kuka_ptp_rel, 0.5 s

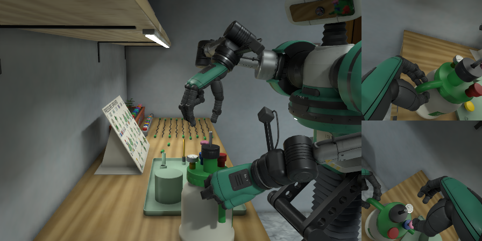R joints 103 13 -82 105 64 -90 78, 432 104 319, -1 0 -100, 98 21 -1, 42, tips 12 18 123, 24 79 125, 6 72 124, -10 42 58, -22 41 52. L joints 7 93 -26 123 123 -19 23, 412 199 180, -9 -81 -58, -99 -1 17, 18, tips 14 -31 124, 23 -63 126, 4 -64 125, -10 -43 55, -22 -42 50. Torso joints 284. Base. Camera 622 859 474, -17 -96 -20, -98 17 1

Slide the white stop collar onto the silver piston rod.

R: PTP_REL {A1 -1.93, A2 19.01, A3 1.46, A4 8.59, A5 1.25, A6 3.18, A7 -8.07}
R: GRIP(49.3)
R: SET_thumb({thumb_x 1.1, thumb_y 0.4, thumb_z 1.0})
R: SET_index({index_x 0.0, index_y -3.8, index_z 0.0})
R: SET_middle({middle_x 1.0, middle_y 1.5, middle_z 0.9})
R: SET_ring({ring_x 0.4, ring_y -2.9, ring_z 5.9})
R: SET_little({little_x -0.4, little_y 0.1, little_z 4.3})
L: PTP_REL {A1 0.10, A2 0.25, A3 -0.33, A4 -0.06, A5 1.08, A6 0.19, A7 -1.04}
L: GRIP(19.9)
L: SET_thumb({thumb_x 0.9, thumb_y 0.8, thumb_z 1.0})
L: SET_index({index_x 1.0, index_y -0.9, index_z 0.0})
L: SET_middle({middle_x 1.3, middle_y -0.9, middle_z 0.0})
L: SET_ring({ring_x 0.3, ring_y 1.7, ring_z 5.7})
L: SET_little({little_x 0.5, little_y 3.0, little_z 4.9})
